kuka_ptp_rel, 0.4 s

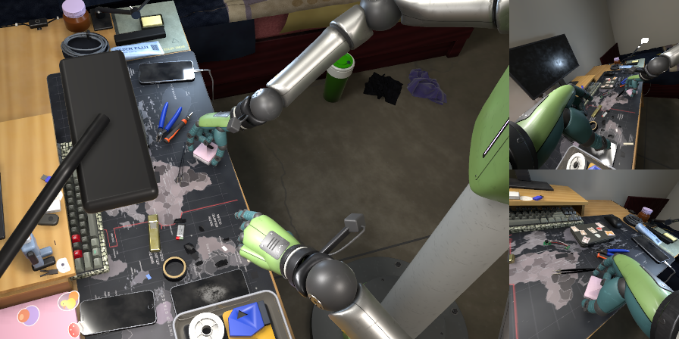R joints 63 16 -97 66 24 -42 109, 667 -2 21, 13 39 -91, 96 -28 2, 36, tips 15 11 124, 15 82 125, 6 43 73, -10 40 64, -22 39 58. L joints -11 55 11 127 70 -50 12, 455 276 248, 20 -41 -89, -92 25 -31, 62, tips 15 6 124, 15 -99 125, 7 -44 74, -10 -40 66, -22 -39 60. Camera 396 734 1144, 10 -54 -83, -96 -28 7

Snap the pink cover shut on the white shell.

R: PTP_REL {A1 0.99, A2 1.55, A3 0.48, A4 2.83, A5 0.85, A6 -1.48, A7 -0.62}
R: GRIP(36.3)
R: SET_ring({ring_x 0.0, ring_y 0.0, ring_z 1.2})
L: GRIP(61.6)
